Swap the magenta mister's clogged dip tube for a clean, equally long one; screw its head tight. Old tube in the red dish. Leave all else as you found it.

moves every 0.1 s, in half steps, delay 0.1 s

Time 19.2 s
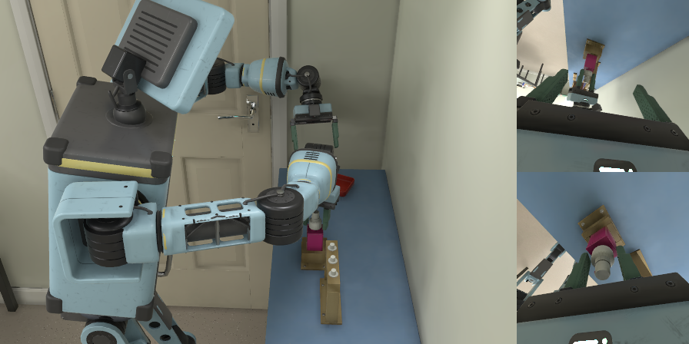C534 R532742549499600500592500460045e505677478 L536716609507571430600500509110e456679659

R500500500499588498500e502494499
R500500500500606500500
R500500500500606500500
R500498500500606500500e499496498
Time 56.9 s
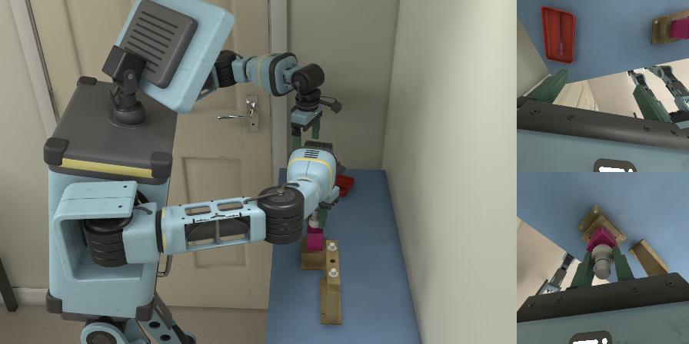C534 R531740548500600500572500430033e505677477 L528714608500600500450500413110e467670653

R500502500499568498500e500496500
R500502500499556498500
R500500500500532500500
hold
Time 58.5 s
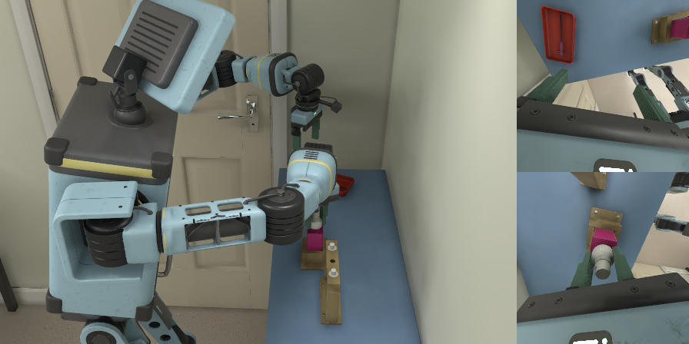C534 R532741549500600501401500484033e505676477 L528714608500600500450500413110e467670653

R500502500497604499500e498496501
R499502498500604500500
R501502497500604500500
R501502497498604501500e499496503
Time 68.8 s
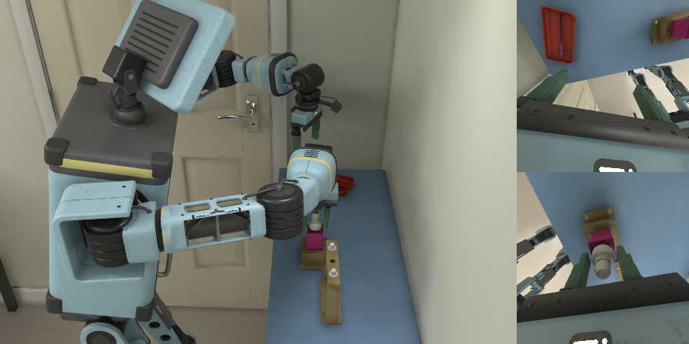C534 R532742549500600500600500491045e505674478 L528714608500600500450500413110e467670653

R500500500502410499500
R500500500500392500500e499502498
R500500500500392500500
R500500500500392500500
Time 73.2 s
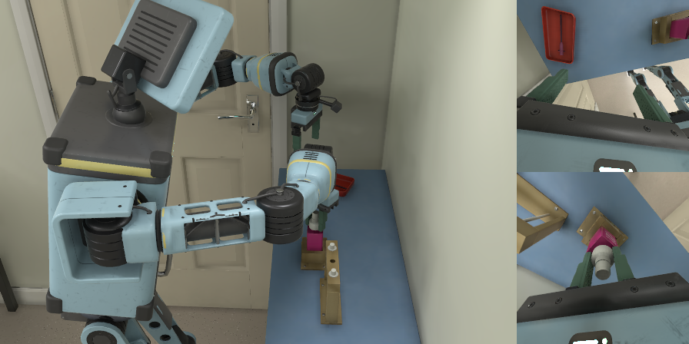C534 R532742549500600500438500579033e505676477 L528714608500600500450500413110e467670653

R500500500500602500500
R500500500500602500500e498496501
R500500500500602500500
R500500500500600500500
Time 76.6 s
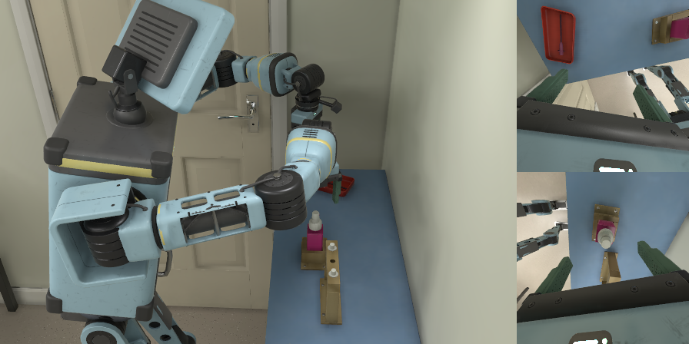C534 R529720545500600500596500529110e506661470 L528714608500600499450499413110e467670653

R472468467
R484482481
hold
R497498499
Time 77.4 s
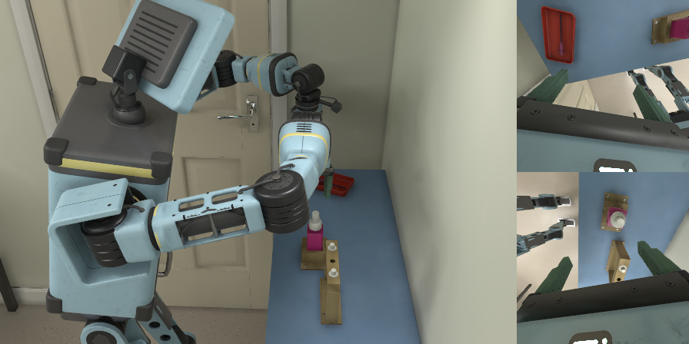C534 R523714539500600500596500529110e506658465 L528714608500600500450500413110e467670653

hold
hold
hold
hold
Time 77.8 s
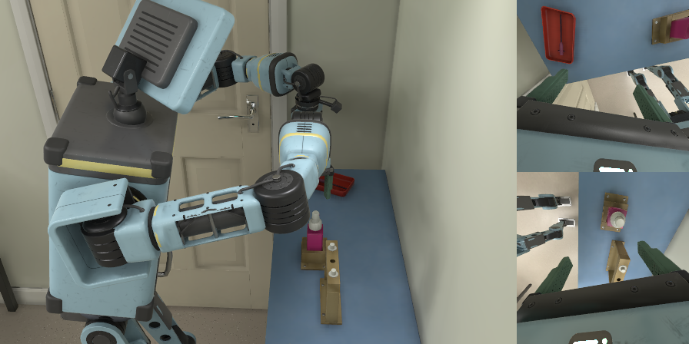C534 R523714539500600500596500529110e506658465 L528714608500600500450500413110e467670653

hold
hold
hold
hold
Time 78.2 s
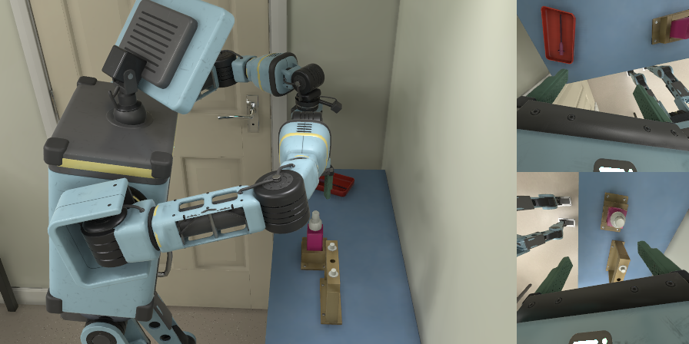C534 R523714539500600500596500529110e506658465 L528714608500600500450500413110e467670653

done
